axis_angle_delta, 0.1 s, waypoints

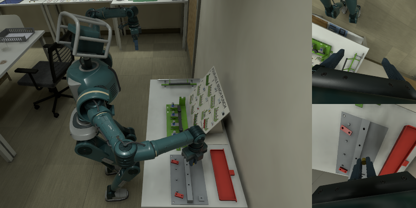R 464 -469 101, 0 0 -100, 95 30 0, 13. L 304 321 356, 0 0 -100, 0 100 0, 110. Base. Camera 217 -1004 1007, 11 73 -67, 98 -19 -4

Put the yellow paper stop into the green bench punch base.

right position: -0.1 5.2 1.5; rotation: 0.33 0.77 0.55 0.7; gripper: 0.8
left position: 0.0 0.0 0.0
base: 0.0 0.0 0.0
